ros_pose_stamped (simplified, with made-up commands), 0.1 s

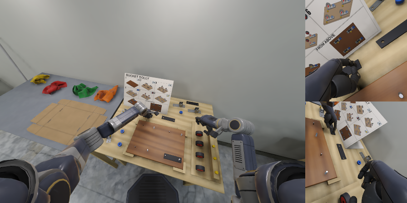R 409 -308 160, 0 1 -100, 91 42 0, 27, tips 16 18 107, 16 76 107, 6 44 74, -10 40 66, -22 39 59. L 549 46 29, -23 6 -97, -94 25 24, 0, tips 33 -78 94, 28 -112 121, 6 -40 64, -10 -38 58, -22 -38 54. Base. Head 0 49. Camera 110 -1 759, 66 0 -75, 0 -100 0
right_pose: {position: {x: 0.4093, y: -0.3075, z: 0.1604}, orientation: {x: -0.536, y: -0.844, z: -0.002, w: 0.002}}
right_gripper: {position: 0.0271}
right_thumb: {thumb_x: 0.0160, thumb_y: 0.0176, thumb_z: 0.1070}
right_index: {index_x: 0.0163, index_y: 0.0758, index_z: 0.1073}
right_middle: {middle_x: 0.0062, middle_y: 0.0437, middle_z: 0.0740}
right_ring: {ring_x: -0.0096, ring_y: 0.0402, ring_z: 0.0660}
right_little: {little_x: -0.0216, little_y: 0.0394, little_z: 0.0594}
left_pose: {position: {x: 0.5487, y: 0.0459, z: 0.0286}, orientation: {x: 0.607, y: -0.786, z: -0.095, w: 0.074}}
left_gripper: {position: 0.0000}
left_thumb: {thumb_x: 0.0328, thumb_y: -0.0781, thumb_z: 0.0945}
left_index: {index_x: 0.0283, index_y: -0.1117, index_z: 0.1212}
left_middle: {middle_x: 0.0057, middle_y: -0.0398, middle_z: 0.0639}
left_ring: {ring_x: -0.0101, ring_y: -0.0378, ring_z: 0.0585}
left_little: {little_x: -0.0222, little_y: -0.0377, little_z: 0.0543}
base: {forward: 0.0000, left: 0.0000, turn_left: 0.000}
head: {pan: 0.002, tilt: 0.850}

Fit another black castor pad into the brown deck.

right_pose: {position: {x: 0.4098, y: -0.3073, z: 0.1603}, orientation: {x: -0.536, y: -0.844, z: -0.002, w: 0.002}}
right_gripper: {position: 0.0273}
right_thumb: {thumb_x: 0.0160, thumb_y: 0.0177, thumb_z: 0.1070}
right_index: {index_x: 0.0163, index_y: 0.0757, index_z: 0.1073}
right_middle: {middle_x: 0.0062, middle_y: 0.0439, middle_z: 0.0741}
right_ring: {ring_x: -0.0097, ring_y: 0.0402, ring_z: 0.0657}
right_little: {little_x: -0.0212, little_y: 0.0394, little_z: 0.0588}
left_pose: {position: {x: 0.5464, y: 0.0461, z: 0.0249}, orientation: {x: 0.605, y: -0.786, z: -0.103, w: 0.079}}
left_thumb: {thumb_x: 0.0334, thumb_y: -0.0776, thumb_z: 0.0948}
left_index: {index_x: 0.0303, index_y: -0.1097, index_z: 0.1212}
left_middle: {middle_x: 0.0056, middle_y: -0.0398, middle_z: 0.0638}
left_ring: {ring_x: -0.0102, ring_y: -0.0381, ring_z: 0.0584}
left_little: {little_x: -0.0218, little_y: -0.0379, little_z: 0.0548}
base: {forward: -0.0002, left: 0.0000, turn_left: 0.000}
head: {pan: 0.000, tilt: 0.849}
